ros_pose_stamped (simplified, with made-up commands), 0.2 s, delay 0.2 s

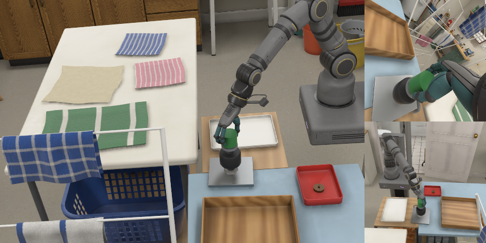R 461 309 155, -1 0 -100, 77 64 -1, 44, tips 13 11 104, 18 68 105, 3 68 105. Base. Camera 467 1647 1221, 8 -80 -59, -99 -3 -10
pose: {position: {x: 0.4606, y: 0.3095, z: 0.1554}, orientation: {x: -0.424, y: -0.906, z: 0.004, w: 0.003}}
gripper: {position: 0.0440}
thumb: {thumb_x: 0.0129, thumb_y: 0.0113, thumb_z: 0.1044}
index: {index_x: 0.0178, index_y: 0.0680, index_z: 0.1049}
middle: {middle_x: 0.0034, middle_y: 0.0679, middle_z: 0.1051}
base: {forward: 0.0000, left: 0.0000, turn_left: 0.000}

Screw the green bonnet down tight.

pose: {position: {x: 0.4616, y: 0.3081, z: 0.1557}, orientation: {x: -0.773, y: -0.634, z: 0.001, w: 0.001}}
gripper: {position: 0.0283}
thumb: {thumb_x: 0.0163, thumb_y: 0.0494, thumb_z: 0.0914}
index: {index_x: 0.0169, index_y: 0.0400, index_z: 0.0981}
middle: {middle_x: 0.0034, middle_y: 0.0500, middle_z: 0.1011}
base: {forward: 0.0000, left: -0.0002, turn_left: 0.000}
